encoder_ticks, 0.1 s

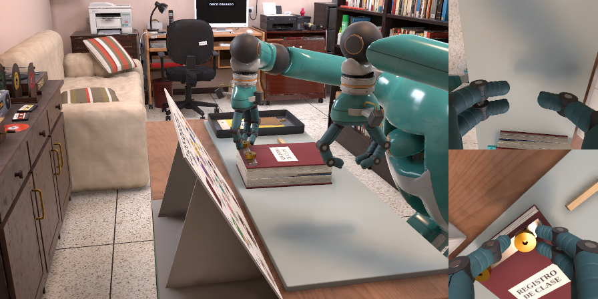R joints 122 47 -67 79 97 -103 -165, 570 -80 94, 0 -1 -100, -70 -72 0, 30, tips 0 -24 145, 12 23 146, -12 23 146. L joints 132 86 -77 106 -67 102 47, 469 268 146, -1 1 -100, 100 -10 -1, 30, tips 0 24 129, 12 -23 131, -12 -23 130. Torso joints 357. Base. Camera 932 1011 488, -26 -90 -34, -96 27 0
3441,2584,1289,2944,3153,875,165,30,0,-24,145,12,23,146,-12,23,146,3547,3021,1168,3259,1284,3205,2582,30,0,24,129,12,-23,131,-12,-23,130,357,0,0,2048

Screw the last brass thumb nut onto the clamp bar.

3441,2584,1289,2944,3152,875,157,30,0,-23,145,12,22,146,-12,23,146,3546,3021,1167,3259,1284,3204,2581,30,0,24,129,12,-23,131,-12,-22,130,357,0,0,2048
